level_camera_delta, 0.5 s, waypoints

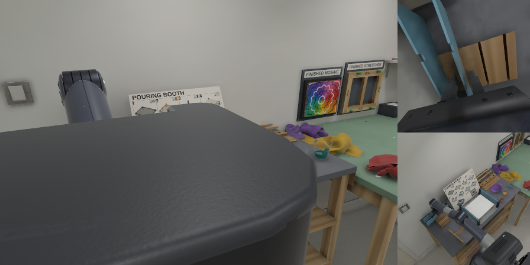R -442 380 873, -2 100 5, 37 6 -93, 30. Base. Camera 443, -1 34 94, 100 4 0

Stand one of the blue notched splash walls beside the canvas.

R500499500500500501470 B500500500
